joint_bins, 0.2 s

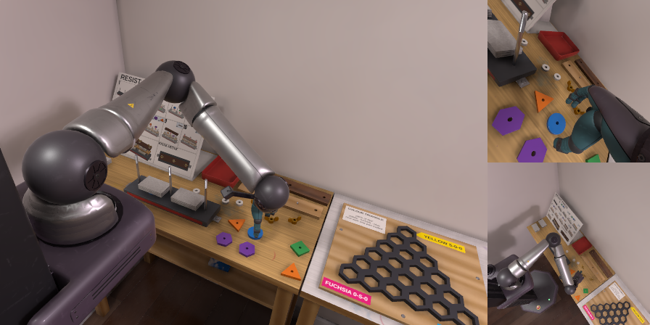R joints -6 86 -62 110 126 86 -133, 438 -206 49, 1 1 -100, 94 34 1, 70, tips 15 4 124, 24 89 126, 6 89 125, -10 40 66, -21 39 60. Torso joints 799. Base. Camera -204 -398 700, 77 30 -56, 41 -91 8

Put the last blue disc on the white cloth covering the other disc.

129 131 132 126 131 126 126 159 128 133 128 128 125 128 128 123 128 128 128 128 128 128 128 128 128 128 128
